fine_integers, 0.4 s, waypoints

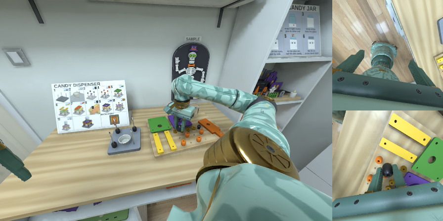R 300 -472 122, 0 1 -100, 100 -5 0, 25. L 412 18 285, 0 0 -100, 0 -100 0, 110. Base. Head -60 32. Camera 144 -78 478, 43 -73 -53, -86 -51 0
29956,-47217,12179,-22620,-21617,-100,2494,41181,1781,28520,-31408,-12,1,11000,0,0,0,-10392,5546

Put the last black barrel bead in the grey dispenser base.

35517,-42830,13464,-17201,-26134,-147,1654,41192,1787,28497,-31411,-11,5,11000,-2,-1,4,-10388,5547
